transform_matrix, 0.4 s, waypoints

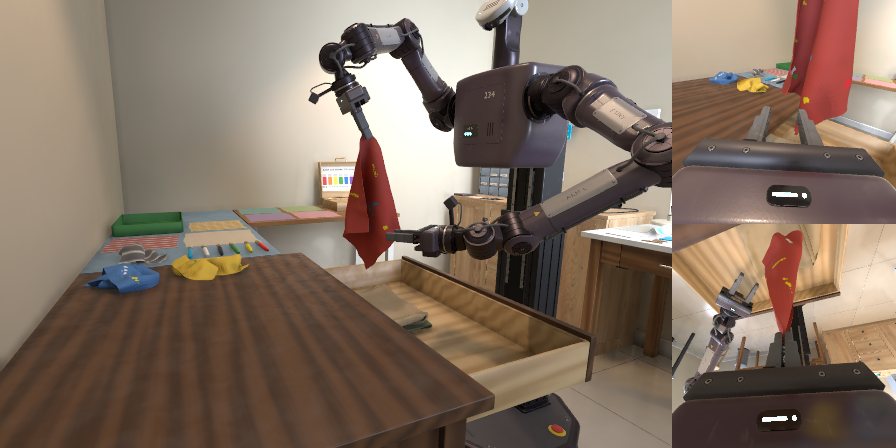R 481 -41 514, -45 9 -89, -18 -98 -1, 2. L 455 71 260, 56 -83 -5, -83 -56 -1, 38. Base. Camera 957 872 451, -38 -91 -17, -92 39 0
right matrix: 0.876 -0.184 -0.445 0.481 -0.161 -0.983 0.090 -0.041 -0.454 -0.007 -0.891 0.514; gripper: 0.002
left matrix: 0.025 -0.830 0.557 0.455 -0.046 -0.557 -0.829 0.071 0.999 -0.005 -0.052 0.260; gripper: 0.038
base: 0.000 0.000 0.000

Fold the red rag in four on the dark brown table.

right matrix: 0.876 -0.183 -0.446 0.481 -0.160 -0.983 0.089 -0.041 -0.454 -0.007 -0.891 0.514; gripper: 0.000
left matrix: 0.002 -0.811 0.585 0.477 -0.009 -0.585 -0.811 0.040 1.000 -0.004 -0.009 0.263
